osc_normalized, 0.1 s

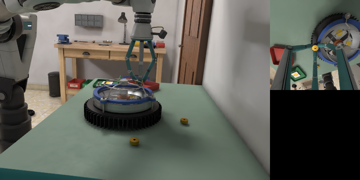R 586 -112 102, 0 1 -100, -84 -54 0, 23, tips 0 -17 199, 17 8 199, -15 9 199. Base. Camera 612 -910 294, -5 96 -28, 100 7 4

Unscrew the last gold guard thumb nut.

[0.000, 0.000, 0.000, 0.001, 0.001, -0.025, 0.72, 0.000, 0.000, 0.000, 0.000, 0.000, 0.000, 0.000, 0.000, 0.000, 0.000, 0.000, 0.000]
